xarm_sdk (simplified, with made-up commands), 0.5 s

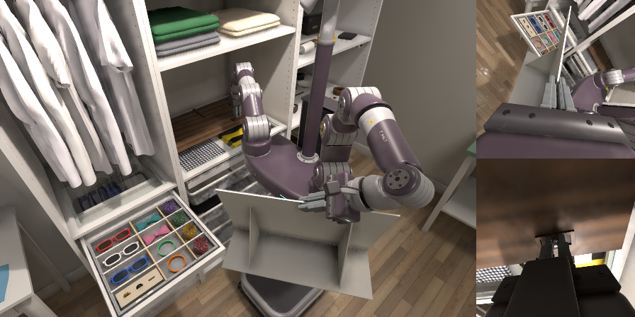R -200 -653 97, 0 -3 -100, -100 0 0, 13. L 327 285 461, 23 -72 -65, -70 -59 40, 7. Base. Camera 711 536 959, -47 -62 -63, -78 63 -4
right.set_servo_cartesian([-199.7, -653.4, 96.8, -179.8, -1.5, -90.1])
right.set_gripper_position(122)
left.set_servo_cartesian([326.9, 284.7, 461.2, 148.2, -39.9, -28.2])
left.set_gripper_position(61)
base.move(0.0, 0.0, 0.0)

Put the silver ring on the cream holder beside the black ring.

right.set_servo_cartesian([-199.8, -653.6, 96.7, -179.6, -1.6, -90.1])
right.set_gripper_position(4)
left.set_servo_cartesian([326.7, 284.4, 461.9, 148.0, -39.9, -28.0])
left.set_gripper_position(0)
base.move(-0.1, 0.0, 0.0)
